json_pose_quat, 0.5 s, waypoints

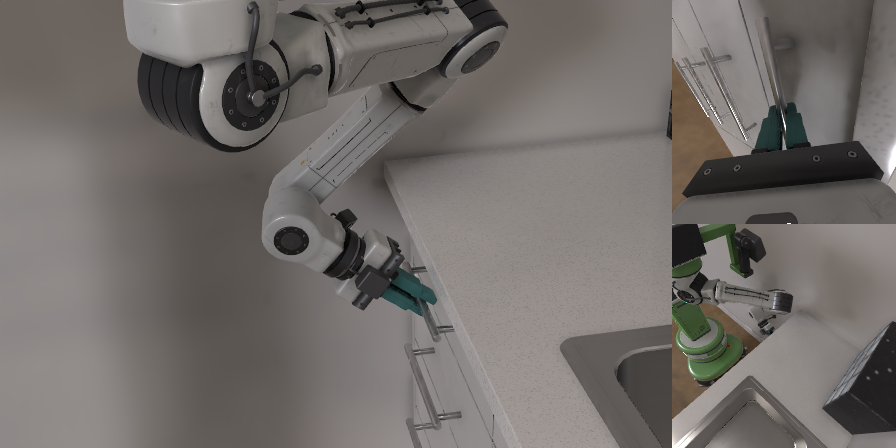R 583 252 35, 78 0 -63, 63 0 78, 12. Camera 333 -888 761, 10 88 -46, 99 -14 -5
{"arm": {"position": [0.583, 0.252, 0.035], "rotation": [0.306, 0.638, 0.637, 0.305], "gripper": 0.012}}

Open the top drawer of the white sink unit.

{"arm": {"position": [0.388, 0.252, 0.035], "rotation": [0.305, 0.638, 0.638, 0.306], "gripper": 0.000}}
